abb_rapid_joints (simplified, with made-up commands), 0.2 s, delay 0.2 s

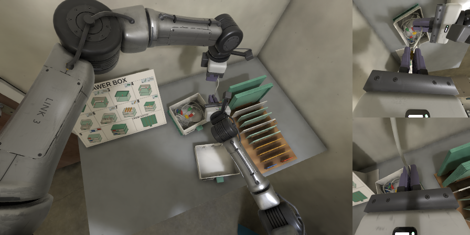R joints 27 16 -47 93 -9 -36 -139, 608 -24 191, 87 38 -32, 40 -92 0, 3. L joints 100 5 -117 65 111 -72 -26, 620 6 326, 0 0 -100, -98 -17 0, 10. Torso joints 577. Base. Head 17 66. Camera 217 18 803, 39 12 -91, 30 -95 0
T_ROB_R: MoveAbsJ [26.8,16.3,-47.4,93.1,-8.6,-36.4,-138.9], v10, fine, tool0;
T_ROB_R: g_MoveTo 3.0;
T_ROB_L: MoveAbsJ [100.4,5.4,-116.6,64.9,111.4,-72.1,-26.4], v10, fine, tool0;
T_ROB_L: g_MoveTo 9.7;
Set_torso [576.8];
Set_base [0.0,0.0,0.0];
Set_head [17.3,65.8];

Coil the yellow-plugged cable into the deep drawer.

T_ROB_R: MoveAbsJ [27.1,10.9,-46.8,81.1,-13.7,-28.4,-136.9], v300, fine, tool0;
T_ROB_R: g_MoveTo 1.2;
T_ROB_L: MoveAbsJ [96.4,4.8,-118.7,60.0,110.9,-69.6,-22.3], v150, fine, tool0;
T_ROB_L: g_MoveTo 0.0;
Set_base [0.0,-0.1,0.0];
